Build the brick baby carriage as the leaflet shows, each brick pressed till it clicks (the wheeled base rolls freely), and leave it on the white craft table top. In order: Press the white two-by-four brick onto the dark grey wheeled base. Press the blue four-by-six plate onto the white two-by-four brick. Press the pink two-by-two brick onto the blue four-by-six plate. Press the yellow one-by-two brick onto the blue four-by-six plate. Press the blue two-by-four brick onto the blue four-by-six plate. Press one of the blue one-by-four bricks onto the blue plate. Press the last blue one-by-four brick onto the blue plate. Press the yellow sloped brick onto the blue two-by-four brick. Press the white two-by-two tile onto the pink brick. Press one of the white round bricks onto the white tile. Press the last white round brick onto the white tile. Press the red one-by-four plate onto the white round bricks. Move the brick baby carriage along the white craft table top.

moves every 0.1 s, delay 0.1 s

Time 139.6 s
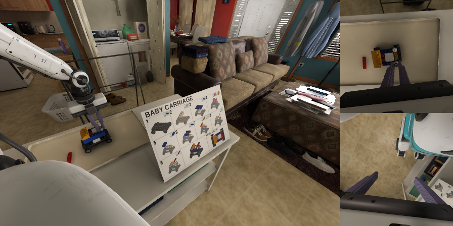C538 R559566237500600500418500558128e617519194 L413609356492599510578500562014e404488299 E535538

L501504501e496503501
L499503502
L498501503
L498501501496500497500
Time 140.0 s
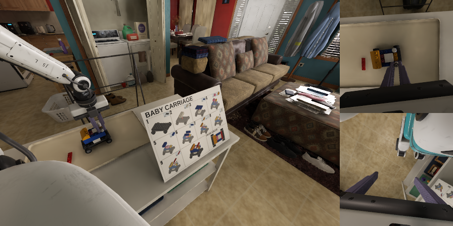C538 R559566237500600501418500558128e617519194 L413611356491599513578499562014e404489300 E535538

L499501501493500495500
L500501501493500494500
L500502500494500494500
L500502499496500497500
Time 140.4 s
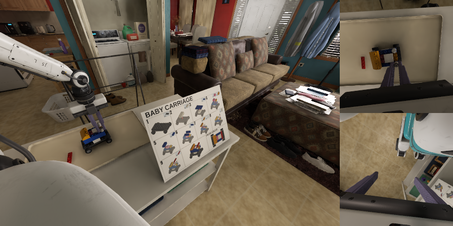C538 R559566237500600501418500558128e617519194 L413611357498600504578499562014e398494300 E535538

hold
hold
L501503499
L500505499
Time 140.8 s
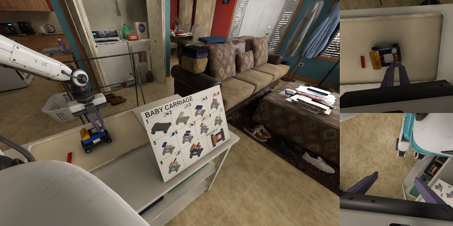C538 R559566237500600501418500558128e617519194 L412611357499600501578500562014e396496300 E535538

hold
hold
hold
L500503499499500499515
hold
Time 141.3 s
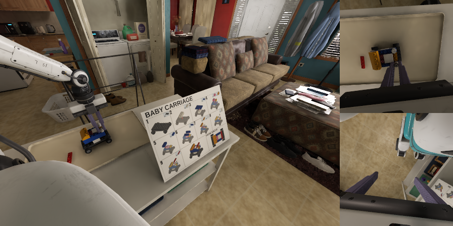C538 R559566237500600501418500558128e617519194 L412612357500600501579499562014e396497301 E535538

L500503499500500500500
hold
hold
hold
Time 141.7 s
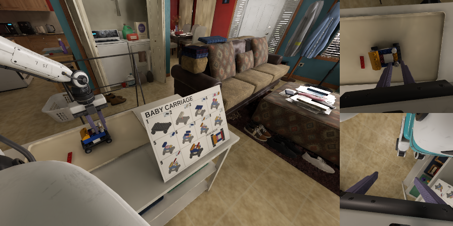C538 R559566237500600501418500558128e617519194 L412612357500600501579499562029e396497301 E535538

hold
hold
hold
L500490500500501500540
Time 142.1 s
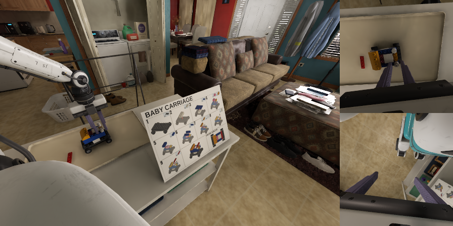C538 R559566237500600501418500558128e617519194 L412612357500600501579499562029e396497301 E535538

L499481499500502500540
L494479493500509500540
L488483486500517500540
L483490480500526500522
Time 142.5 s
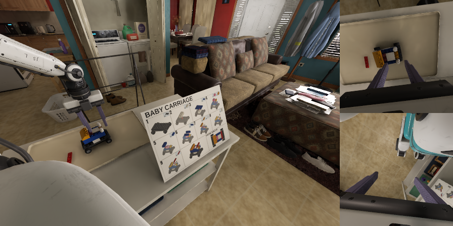C538 R559566237500600500418500558128e617519194 L410605355500600501584499554067e395494296 E535538

L479497475499533500500
L477501473499536500500
L476503474500536500500
L475509478500536501500
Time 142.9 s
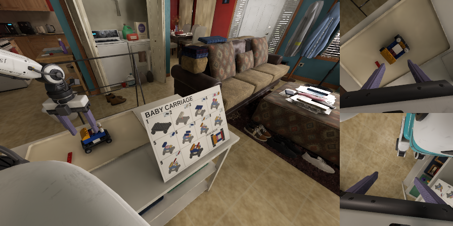C538 R559566237500600500418500558128e617519194 L400604343501600501600499501079e386494281 E535538

L475515483499537501500
L475521487499537501500
L475523489500536501500
L475523489500535500500
